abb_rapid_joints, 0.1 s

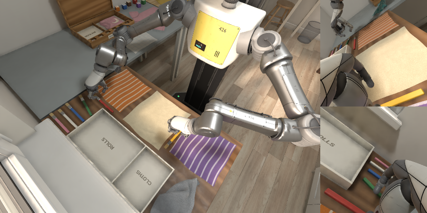R joints 33 51 -31 115 36 -83 49, 657 -307 77, -1 0 -100, 100 -2 0, 22, tips 15 22 122, 18 75 124, 7 47 80, -11 43 71. L joints 55 62 -59 122 87 -55 -15, 546 135 74, 0 0 -100, -14 99 0, 22, tips 15 -23 122, 18 -75 124, 7 -47 80, -11 -43 71. Torso joints 668. Base. Camera 881 251 774, -46 -32 -83, -64 77 6
T_ROB_R: MoveAbsJ [32.9,51.1,-30.9,114.8,35.5,-83.2,49.4], vmax, fine, tool0;
T_ROB_R: g_MoveTo 22.4;
T_ROB_R: Set_thumb [15.0,22.3,122.4];
T_ROB_R: Set_index [17.6,74.6,123.8];
T_ROB_R: Set_middle [6.7,47.2,80.2];
T_ROB_R: Set_ring [-10.6,43.4,71.4];
T_ROB_L: MoveAbsJ [55.4,61.8,-58.9,122.3,87.2,-54.5,-15.4], vmax, fine, tool0;
T_ROB_L: g_MoveTo 21.8;
T_ROB_L: Set_thumb [15.1,-22.9,122.2];
T_ROB_L: Set_index [17.7,-74.6,123.8];
T_ROB_L: Set_middle [6.6,-47.2,80.5];
T_ROB_L: Set_ring [-10.8,-43.4,71.2];
Set_torso [667.9];
Set_base [0.0,0.0,0.0];

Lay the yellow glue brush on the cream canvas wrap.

T_ROB_R: MoveAbsJ [32.3,50.5,-31.5,114.0,34.4,-82.0,49.3], vmax, fine, tool0;
T_ROB_R: g_MoveTo 17.0;
T_ROB_R: Set_thumb [16.0,26.4,122.4];
T_ROB_R: Set_index [17.6,71.0,123.8];
T_ROB_R: Set_middle [6.7,47.2,79.9];
T_ROB_R: Set_ring [-10.6,43.4,71.1];
T_ROB_L: MoveAbsJ [55.4,60.7,-59.2,120.1,90.8,-55.6,-22.6], vmax, fine, tool0;
T_ROB_L: g_MoveTo 16.4;
T_ROB_L: Set_thumb [16.1,-27.5,122.2];
T_ROB_L: Set_index [17.7,-71.1,123.8];
T_ROB_L: Set_middle [6.6,-47.1,80.1];
T_ROB_L: Set_ring [-10.7,-43.4,70.6];
Set_base [0.0,0.3,0.0];
